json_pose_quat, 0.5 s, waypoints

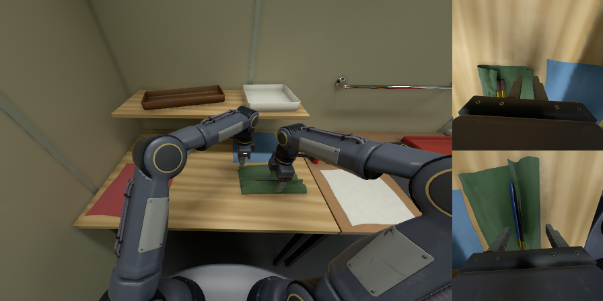R 425 -202 52, 0 0 -100, -100 0 0, 76. L 519 -70 60, 0 0 -100, 100 0 0, 22. Base. Head 0 42. Camera 56 -1 549, 74 0 -67, 0 -100 0
{"right": {"position": [0.425, -0.202, 0.052], "rotation": [0.002, -0.707, 0.707, 0.000], "gripper": 0.076}, "left": {"position": [0.519, -0.070, 0.060], "rotation": [0.000, -0.708, -0.707, -0.001], "gripper": 0.022}, "base": [0.000, 0.000, 0.000], "head": [-0.001, 0.735]}

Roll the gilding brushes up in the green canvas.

{"right": {"position": [0.425, -0.202, 0.038], "rotation": [0.002, -0.707, 0.707, 0.001]}, "left": {"position": [0.520, -0.070, 0.060]}, "head": [-0.001, 0.736]}
